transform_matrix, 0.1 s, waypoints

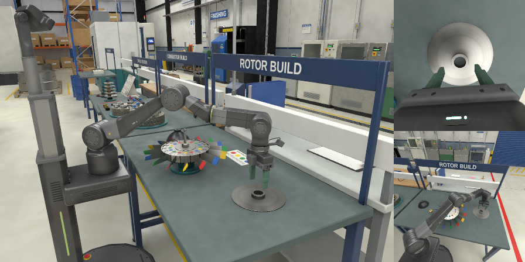R 577 -540 72, 0 1 -100, -2 -100 -1, 73. Base. Camera -49 -1368 593, 39 87 -29, 91 -42 -3
matrix: 1.000 -0.020 -0.003 0.577 -0.020 -1.000 0.008 -0.540 -0.003 -0.008 -1.000 0.072; gripper: 0.073
base: 0.000 0.000 0.000

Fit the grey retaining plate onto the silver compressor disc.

matrix: 1.000 -0.020 -0.001 0.579 -0.020 -1.000 0.005 -0.540 -0.001 -0.005 -1.000 0.065
